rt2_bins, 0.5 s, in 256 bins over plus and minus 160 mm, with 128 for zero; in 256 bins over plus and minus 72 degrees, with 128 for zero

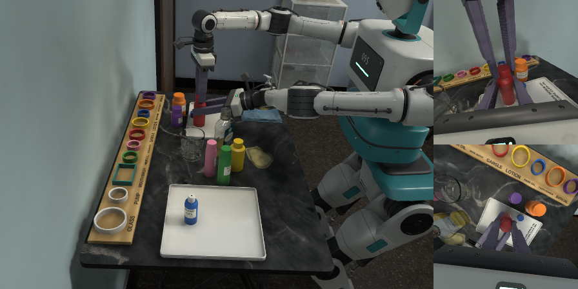R 607 -174 121, 0 0 -100, 28 -96 0, 31. L 614 -175 70, 92 -20 -34, -22 -98 0, 40. Base. Camera 609 980 710, -5 -82 -56, -100 2 7

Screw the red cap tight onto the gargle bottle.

0 128 128 126 128 128 56 217 128 128 128 128 128 128 191 128 128 128
